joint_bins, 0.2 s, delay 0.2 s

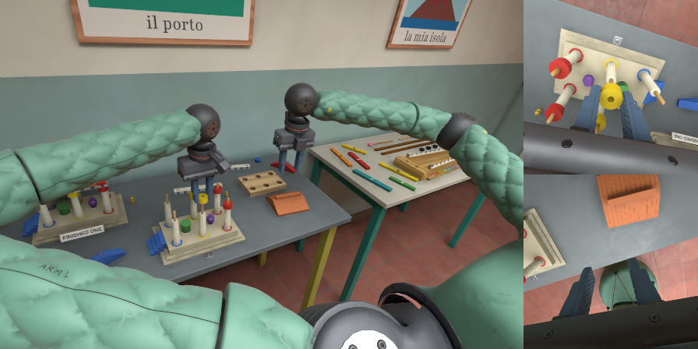R joints 96 18 -82 105 -83 97 -102, 657 124 211, 0 0 -100, 18 -98 0, 42. L joints 122 74 -114 128 101 -91 72, 578 388 177, 0 0 -100, -34 94 0, 26. Torso joints 469. Camera -58 411 651, 82 -23 -53, -21 -97 9

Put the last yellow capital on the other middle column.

128 128 128 128 128 128 128 98 126 128 127 129 126 130 128 37 128
